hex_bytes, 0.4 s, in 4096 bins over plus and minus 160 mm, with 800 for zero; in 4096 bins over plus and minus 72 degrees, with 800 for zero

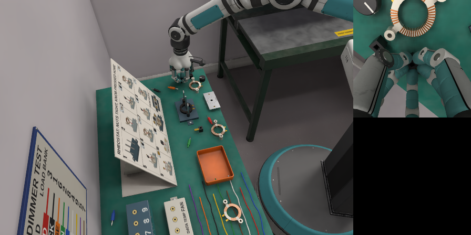R -39 851 901, -2 100 1, -98 -2 -20, 14, tips 0 -14 147, 14 -4 146, 9 13 147, -9 12 147, -13 -4 146. Camera 884, -6 78 62, 100 7 0

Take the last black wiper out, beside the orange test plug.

8078028697F980A800FFF800800800800800800800800800800800800800800800
